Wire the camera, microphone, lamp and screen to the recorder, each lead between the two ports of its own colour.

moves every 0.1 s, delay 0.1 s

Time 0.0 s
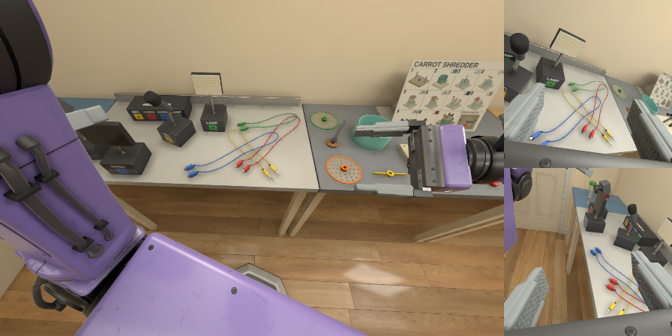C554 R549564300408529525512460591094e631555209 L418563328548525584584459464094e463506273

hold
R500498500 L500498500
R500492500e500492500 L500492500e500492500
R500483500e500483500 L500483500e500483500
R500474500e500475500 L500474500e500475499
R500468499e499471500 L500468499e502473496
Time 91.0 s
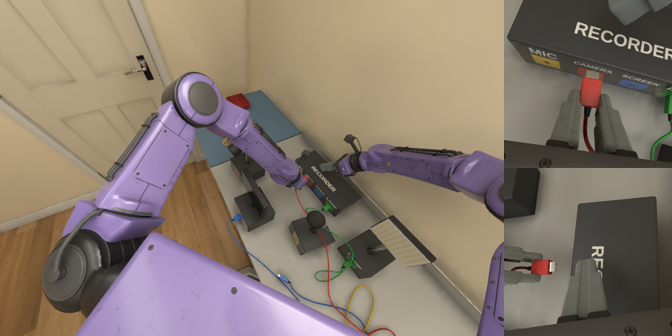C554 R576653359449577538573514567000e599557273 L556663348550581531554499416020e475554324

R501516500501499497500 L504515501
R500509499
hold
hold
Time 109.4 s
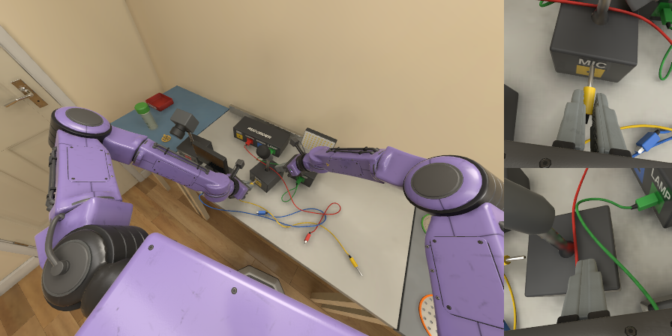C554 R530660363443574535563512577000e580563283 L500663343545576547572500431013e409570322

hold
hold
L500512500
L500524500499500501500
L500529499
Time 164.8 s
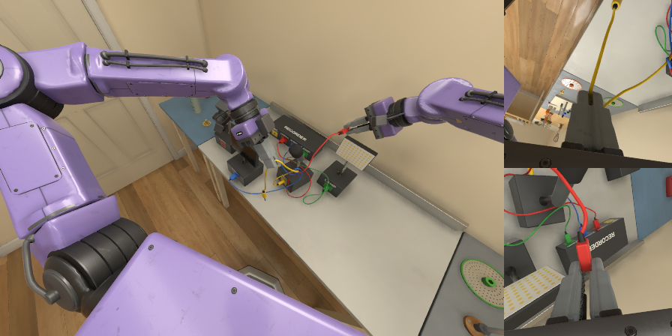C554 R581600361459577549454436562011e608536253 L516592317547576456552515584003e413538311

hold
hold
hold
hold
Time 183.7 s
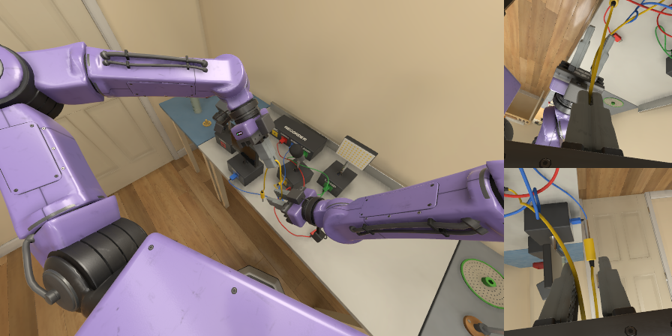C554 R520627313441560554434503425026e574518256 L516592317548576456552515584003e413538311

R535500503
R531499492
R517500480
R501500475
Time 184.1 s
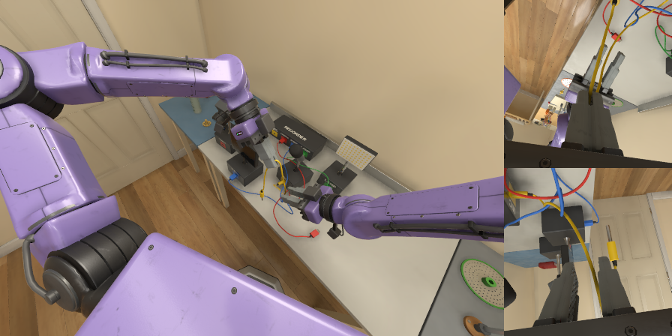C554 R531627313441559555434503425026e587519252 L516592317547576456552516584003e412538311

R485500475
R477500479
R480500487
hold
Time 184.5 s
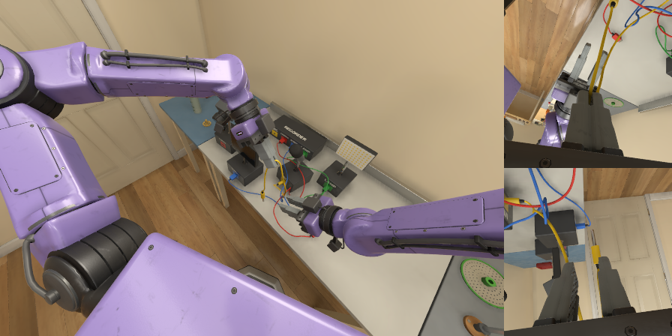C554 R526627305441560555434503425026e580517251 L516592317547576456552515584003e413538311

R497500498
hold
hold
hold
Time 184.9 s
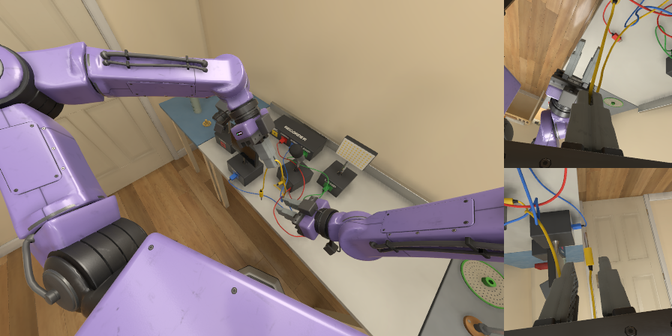C554 R525627305441560555434503425026e579516252 L516592317547576456552515584003e412538311

hold
hold
hold
hold
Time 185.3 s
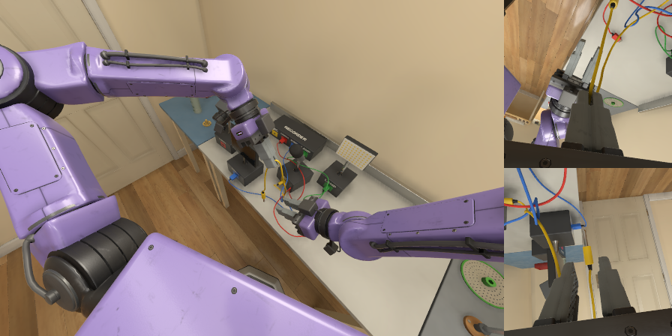C554 R525627305441560555434503425026e579516252 L516592317547576456552515584003e413538311

hold
hold
hold
hold
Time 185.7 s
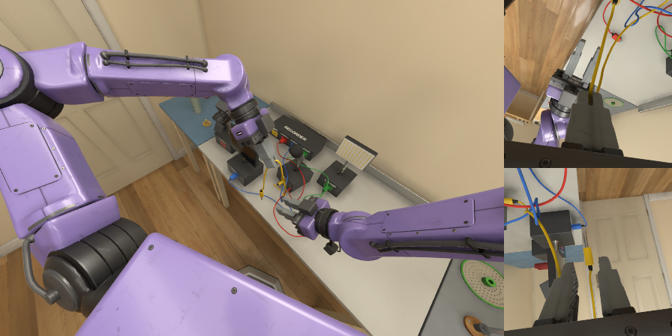C554 R525627305441560555434503425026e579516252 L516592317547576456552515584003e413538311

hold
hold
hold
hold
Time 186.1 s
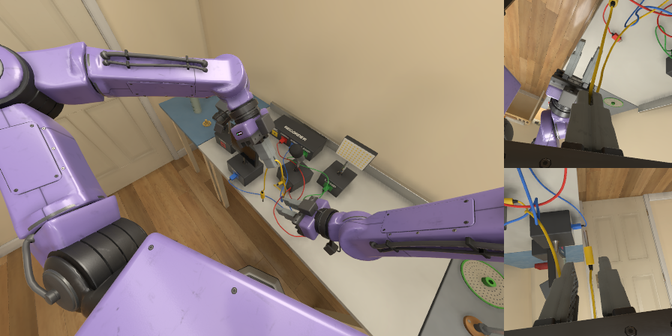C554 R525627305441560555434503425026e579516252 L516592317547576456552515584003e413538311

hold
hold
hold
hold
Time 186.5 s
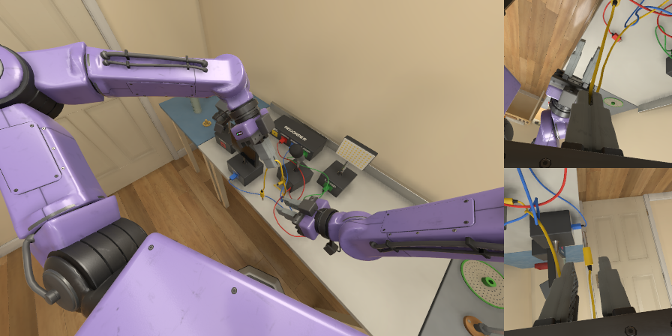C554 R525627305441560555434503425026e579516252 L516592317547576456552515584003e413538311

hold
hold
hold
hold
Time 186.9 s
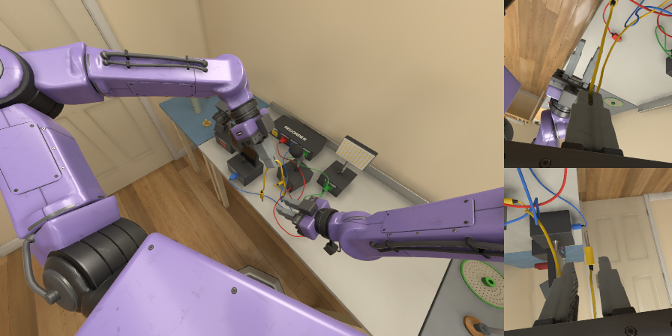C554 R525627305441560555434503425026e579516252 L516592317547576456552515584003e413538311

hold
hold
hold
hold
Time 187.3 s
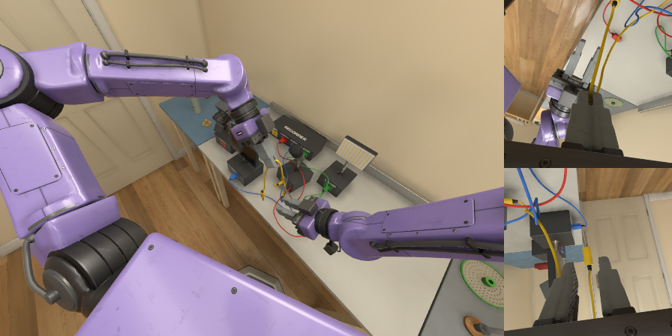C554 R525627305441560555434503425026e579516252 L516592317547576456552515584003e413538311

hold
hold
hold
hold
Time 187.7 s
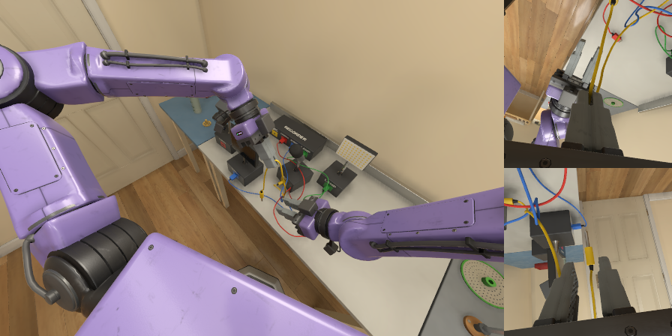C554 R525627305441560555434503425026e579516252 L516592317547576456552515584003e413538311

hold
hold
hold
hold
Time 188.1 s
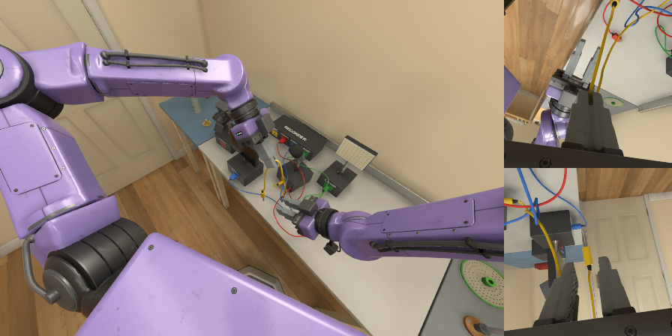C554 R525627305441560555434503425026e579516252 L516592317547576456552515584003e413538311

hold
hold
hold
hold
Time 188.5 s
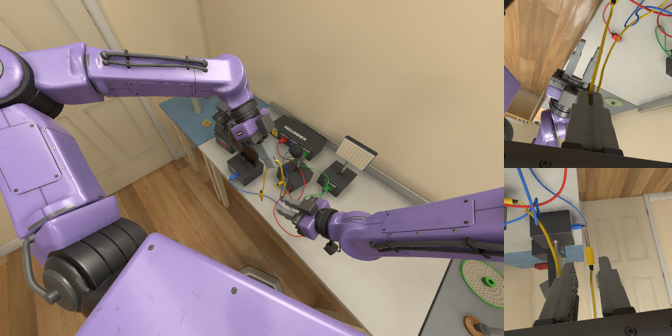C554 R525627305441560555434503425026e579516252 L516592317547576456552515584003e413538311

hold
hold
hold
hold
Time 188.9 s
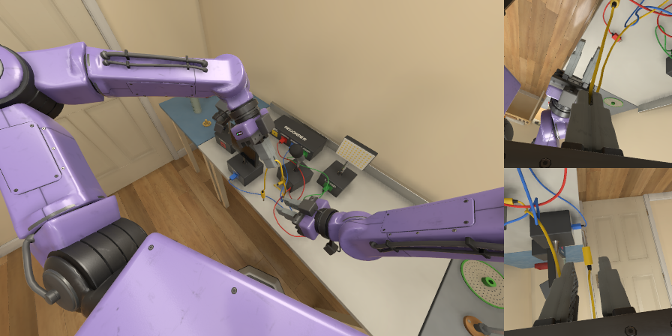C554 R525627305441560555434503425026e579516252 L516592317547576456552515584003e413538311

hold
hold
hold
hold
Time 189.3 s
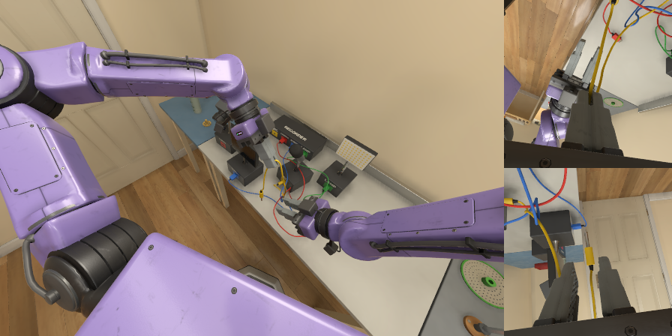C554 R525627305441560555434503425026e579516252 L516592317547576456552515584003e413538311

hold
hold
hold
hold
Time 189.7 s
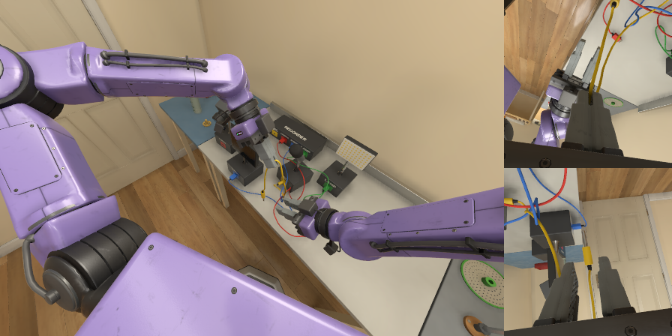C554 R525627305441560555434503425026e579516252 L516592317547576456552515584003e413538311

hold
hold
hold
hold
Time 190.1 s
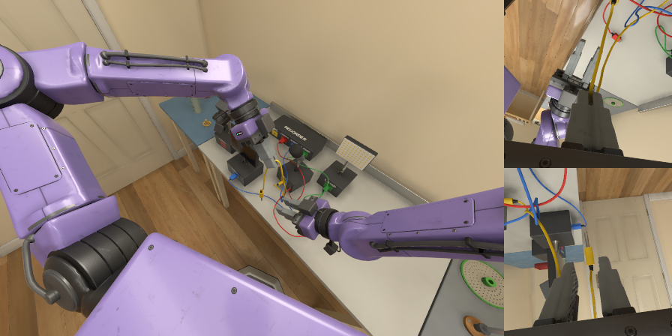C554 R525627305441560555434503425026e579516252 L516592317547576456552515584003e413538311

R492500507
R483500513
R476500519500500501500
R474502520
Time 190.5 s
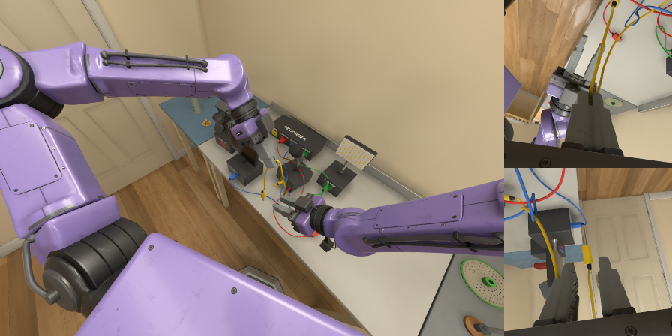C554 R521627308441560554434503425026e577517253 L516592317547576456552515584003e412538312

R477507522501500501500
R480513522
R483517520
R485516516
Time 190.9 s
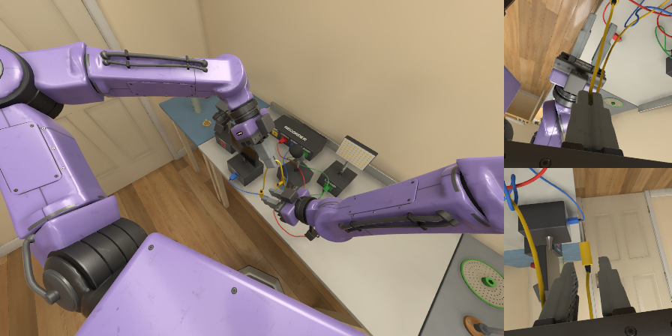C554 R513630316440559555434503425026e569521261 L516592317547576456552515584003e413538311

R488513512
R491509508
R495505504
hold
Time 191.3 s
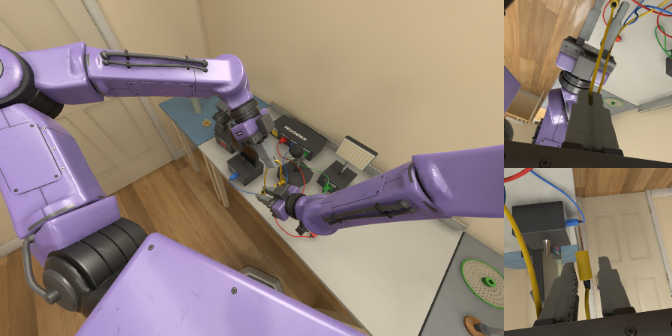C554 R510634319440559555434503425026e566524265 L516592317547576456552515584003e413538311

hold
R500500500500500500474
hold
hold
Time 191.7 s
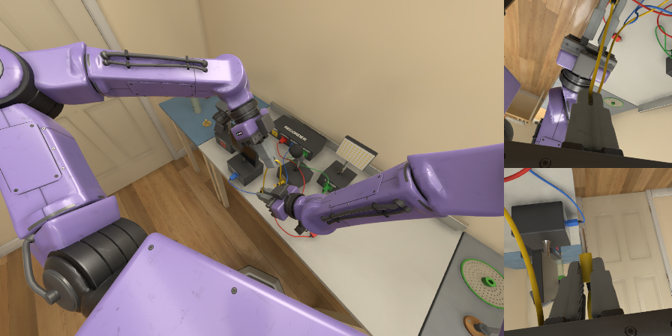C554 R509634319440558555434503425012e565525266 L516592317547576456552515584003e413538311

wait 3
L493505508
L485513516
L474524526
L468533531
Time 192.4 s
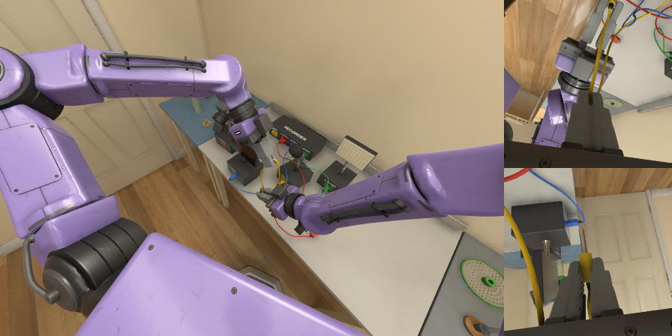C554 R509634319440558555434503425012e565525266 L514594319547576456552515584003e411539312

L466541531
L469544527
L477539519
L485531511501500501532
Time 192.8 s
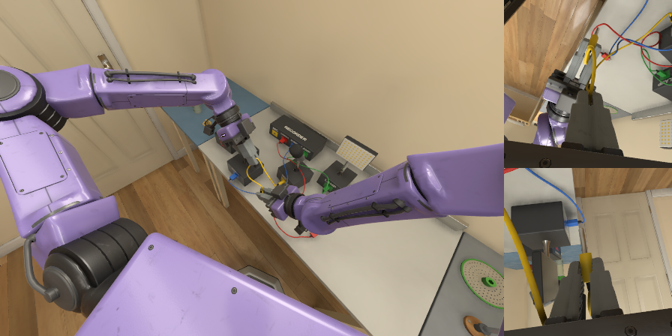C554 R509634319440559555434503425012e566525265 L504606329548576456552516584003e407547312

L493518505
hold
L500502500500500500500
hold
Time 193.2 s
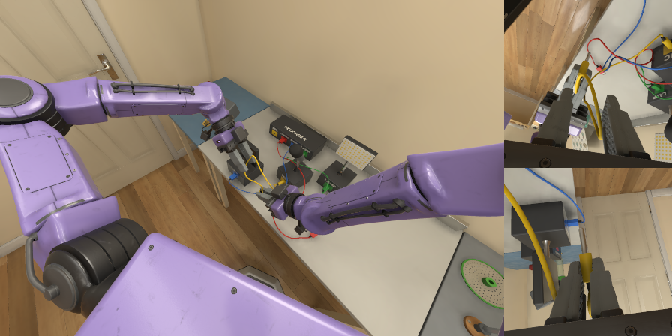C554 R509634319440559555434503425012e565525265 L500614332547577456553515584035e405550313

hold
hold
R503493506504499499500 L494490505
R506486512509499498500 L489481511501500499500
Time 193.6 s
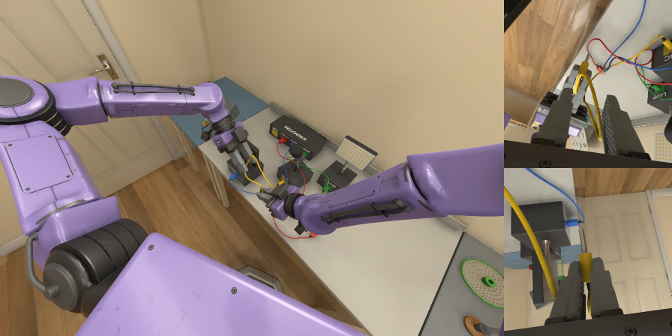C554 R509634319440559555434503425012e566525265 L500615332547576456553515584035e405550313

R509479519513498496500 L486474515504502495500
R510476521516498495500 L489475515508504490492
R510474523517498494500e496491491 L499479515512506485500
R511473523517499494500e496492491 L510483515515506483500
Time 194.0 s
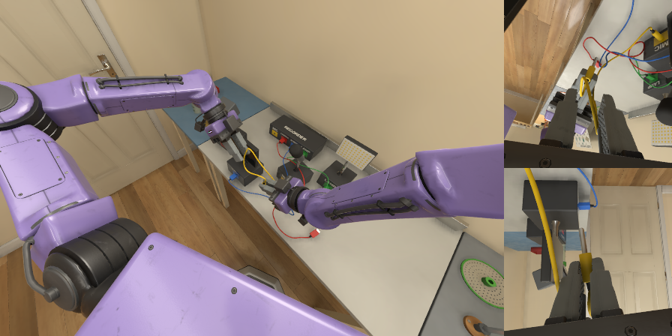C554 R512628325441552562436517425012e564523263 L496607337551575459555507583027e402551311

R512472524517499494500e502493492 L519486515516506483500
R513473524517499494500e506495494 L522487516517506484500
R513473524517500493500e504496494 L522487516517506484500
R512473524517500493500e499496494 L521486516518506484500
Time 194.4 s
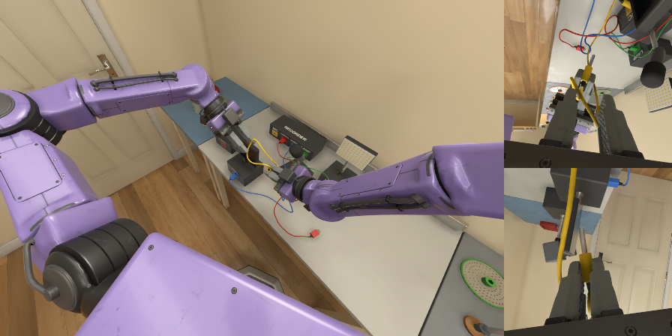C554 R516618333444543571439536429012e565520260 L501602342563571469560480577027e399554310

R511472523517500492500e500496495 L519485515518505484500
R511473523517500492500e504497497 L518483514518504485500
R511473523517501492500e502497497 L517482513519504486500
R512473523517502492500e497498497 L518481513520504486500
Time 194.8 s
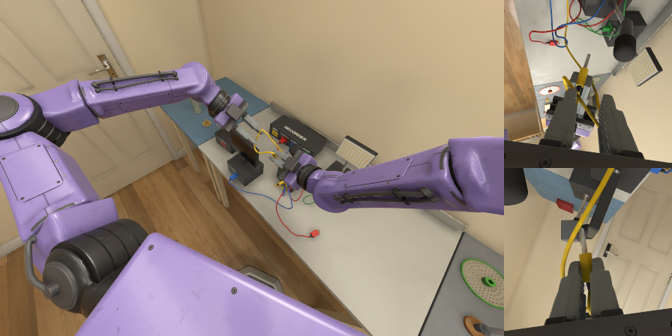C554 R520609341447533578443555438012e566519259 L508597347574564479559454566027e399555310

R512472523516502492500e498498497 L517480512520504487500
R512472523516502491500e503499498 L516479512520503487500
R512473523516503491500e501499499 L516478512521502488500
R512473523516503491500e496500500 L517480511521502488500
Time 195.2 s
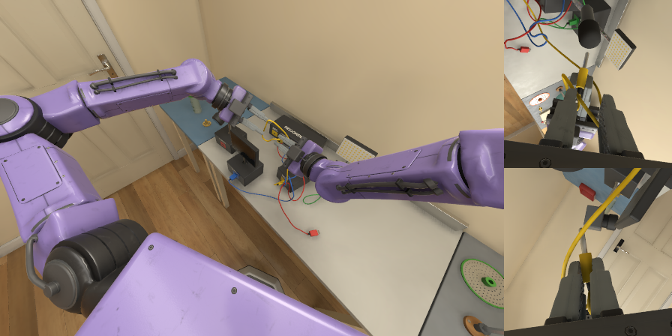C554 R524600349452523585448571452012e566518258 L514590351582556490553432550027e399557311

R512474521515503491500e497500500 L519487509519502490500
R511476519513503492500e503501501 L520494506515501492500
R507484513509503494500e506501501 L515500503509500495500
Re505501501 L509501501
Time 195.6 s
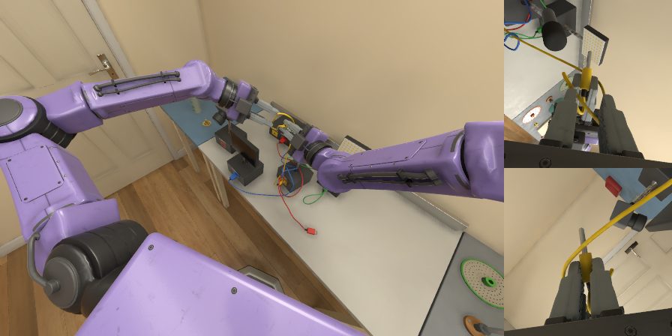C554 R528591357457513589455583466012e565518258 L520585354588548499546417533027e400558311

L503500500
R500499500
L499500499500500500500
L500500500
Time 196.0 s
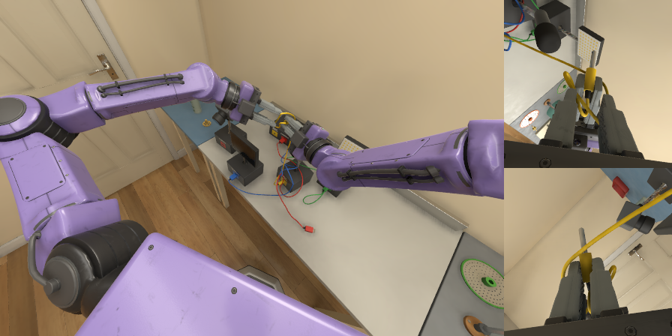C554 R528590358458511590456584469012e567518258 L521585355588547500544416531027e400558312

hold
hold
hold
hold
R498500493497500507500 L491495499
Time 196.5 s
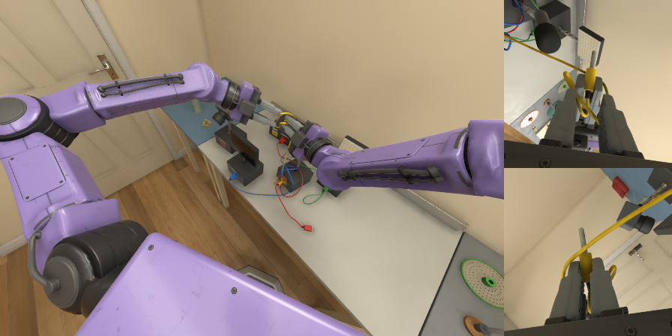C554 R528590358458511590456584469012e567518258 L521586355588547500544416531027e400558312

R497500487494500513500 L483491499
R497501483491500517500 L477488500
R496500482491499518500 L476487499
R496501483490499518500 L477488499
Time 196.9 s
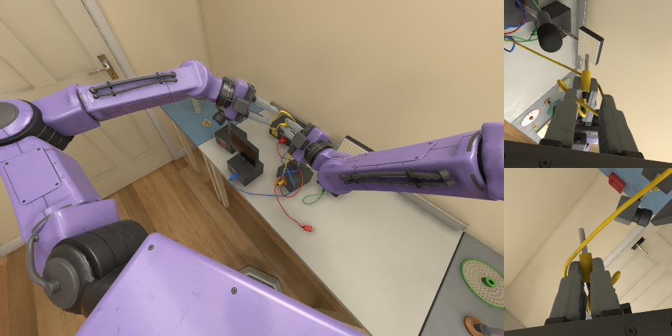C554 R527590354457512589445575464012e572518256 L516583355588547500544416531027e396559309

R497501483490499519500 L479488500
R497502484489499519500 L480489500
R497501485489498519500 L481489500
R497501486490498518500 L486492500
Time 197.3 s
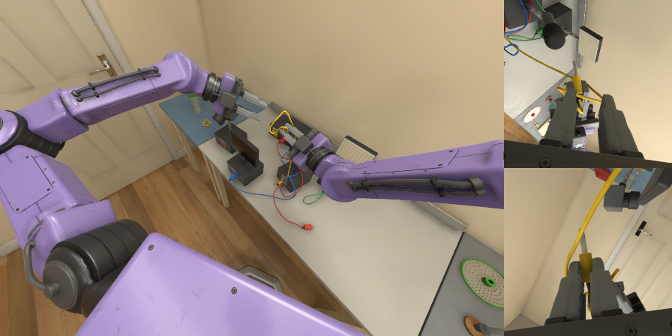C554 R526591348453512588431556455012e581519255 L509579355588547500544416531027e392562305

R496500486490498517500
R497501487489498517500
R497501488488497518500
R497501488487497518500
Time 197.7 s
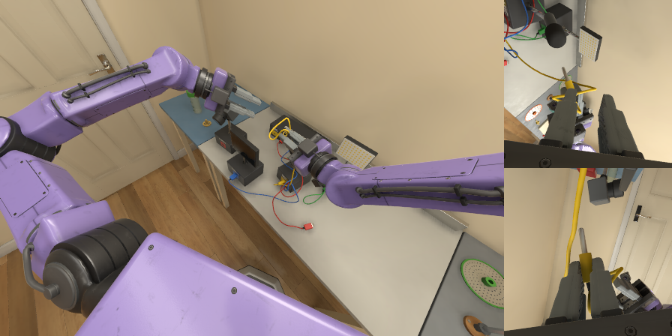C554 R525591344449513585423538448012e587520254 L506577355588547500544416531027e391563304

R497501488487497517500
R498501489485498515500
R497502489483498513500 L500500499
R497502490482499511500
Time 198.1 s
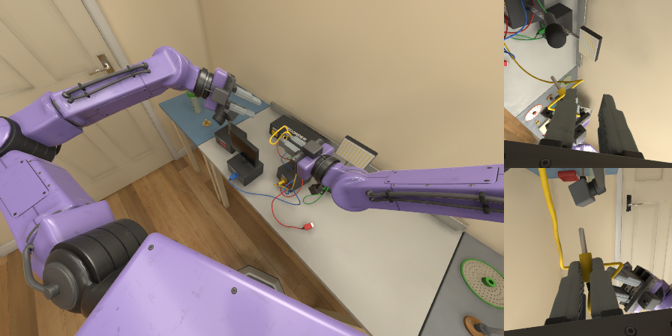C554 R524591340444515581420513442012e596524252 L506577355588547500544416531027e391563304

R498503491482499509500
R498503491481500507500
R499503492480500505500
R500504492479502501500
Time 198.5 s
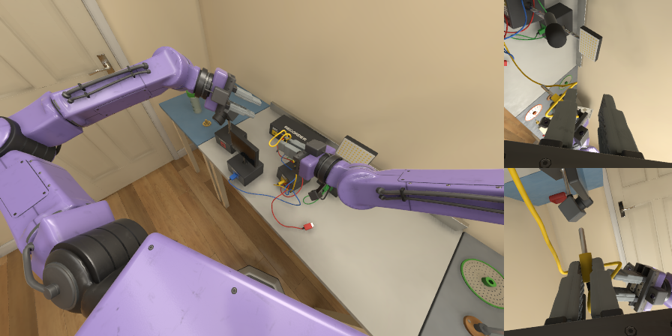C554 R523593336441527576420488441012e601524247 L506577355588547500544416531027e391563304

R500504493480503496500
R500505493481504492500
R500504494483504490500
R501505494483505489500
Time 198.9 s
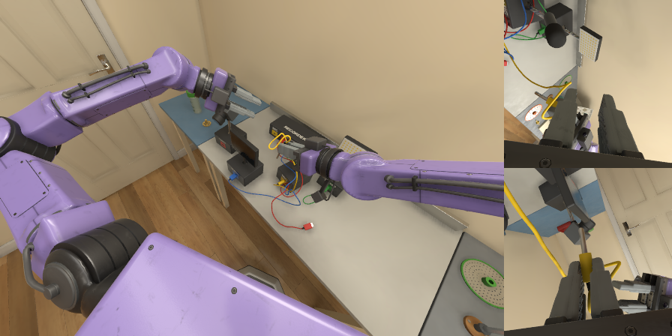C554 R523594334444544570418479447012e597520244 L506577355588547500544416531027e391563304

R502504495482505488500
R503504495482505488500
R503503495482505489500
R502504495483505489500
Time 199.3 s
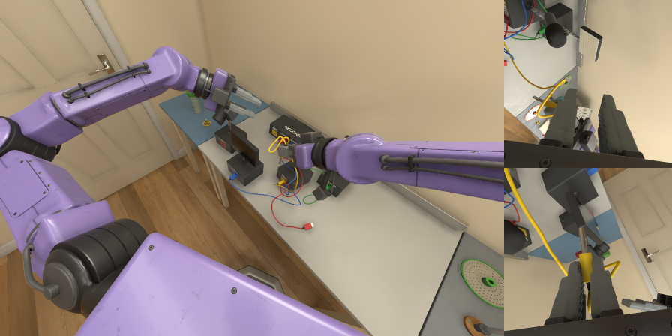C554 R524595333455565561412480456012e587513240 L506577355588547500544416531027e391563304

R502504495483504490500
R502504496483504489500
R503503496483504490500
R502501497488503493500
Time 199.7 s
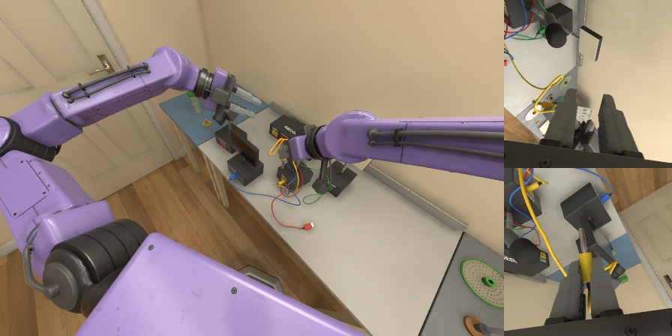C554 R525597331467581549408483465012e578510240 L506577355588547500544416531027e391563304

R501500498493502496500
hold
hold
hold
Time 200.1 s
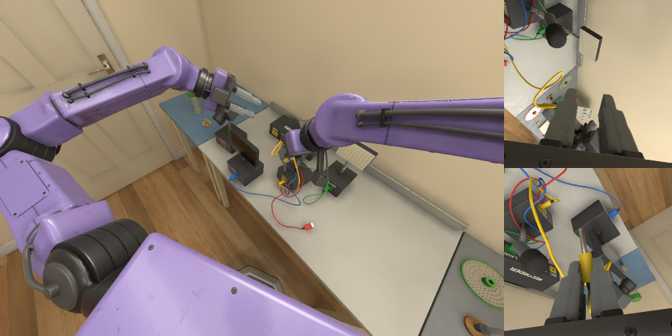C554 R525597330474588540406486469012e573510242 L506577355588547500544416531027e391563304

hold
R501500499501497497500 L501501500493497501473
R502500497502493494500 L502503499486493502500
R503500495503491492500 L504504498480491503500
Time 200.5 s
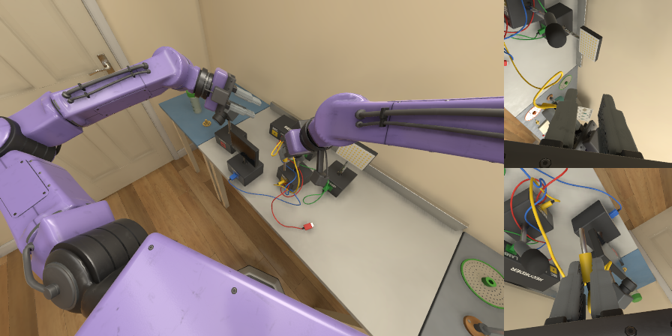C554 R525597330474588540406486469012e573510242 L506577355588547500544417533013e391563304

R503500494502490491500 L505504497479490504500
R503500494502490491500 L505504497479489504500
R503500495502490491500 L504504497479489504500
R503500495502490491500 L504505498479489504500
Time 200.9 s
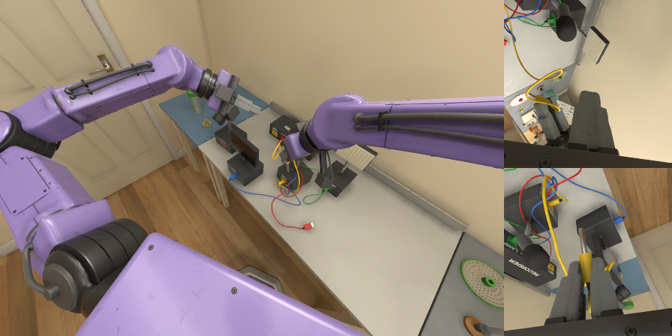C554 R526597329478589540409497458012e572509240 L507579354587550498542429556000e393560305

R503499495502490490500 L504505498479489504500
R503499495502490490500 L504505498479488504500
R503499495502490491500 L504505497479488504500
R503499495501490491500 L504504497480488504500
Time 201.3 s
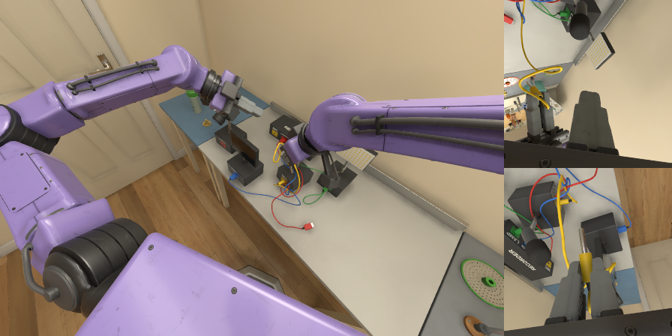C554 R527597327484590540416509447012e570508239 L509581353584554497535450579000e395557306

R503499494501490491500 L505504497480488505500
R503500494501490491500e502500499 L505504498480488505500
R503500494501490491500e508501501 L505504498480488505500
R503500495500490491500e512503504 L504504497480487505500e506492503
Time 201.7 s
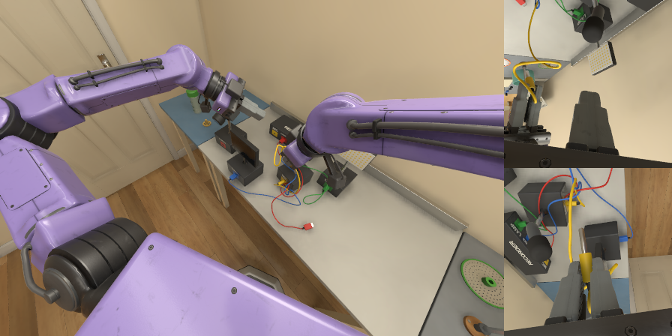C554 R528597325489591540423517438012e570508238 L510582352582557496526470592000e396554307

R503499495500490491500e513504504 L504504497480487505500
R504499495500490491500e513504505 L504504497480487505500
R503499495500490491500e513504505 L504504498481487504500
R503499495500490491500e510503504 L504504498481487505500
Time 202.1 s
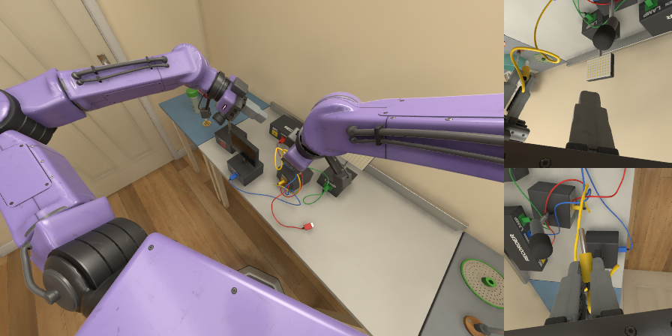C554 R529597323494592539434525430012e574509239 L512583351580560494512494599000e398551307

R503500495500490491500e509504504 L505505498481486505500
R503500495500490491500e510505504 L505505497481486505500
R503499495500490491500e508504504 L504505497481486505500
R503499495500490491500e505502502 L504504497481486505500
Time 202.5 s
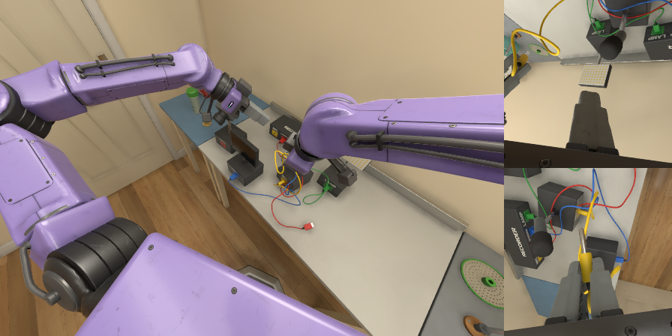C554 R531597321500592539447533422012e579511241 L513585351577563493494519598000e402546308

R503499494499490491500 L504504498481486505500
R503500494499490491500 L504504498482486506500
R503499494499490491500 L504504498482486506500
R503499495499490491500 L504504497482485506500
